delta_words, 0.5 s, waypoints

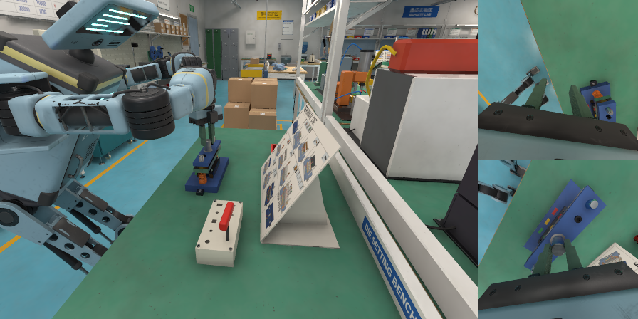R -112 310 833, 0 100 1, 71 -1 70, 25. L -195 283 1084, 0 100 -1, 80 -1 -60, 45. Base. Camera 449, 0 42 91, 100 0 0

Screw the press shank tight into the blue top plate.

R right 1 up 1 near 1 tipaway 1 cw 65 close 12 L right 0
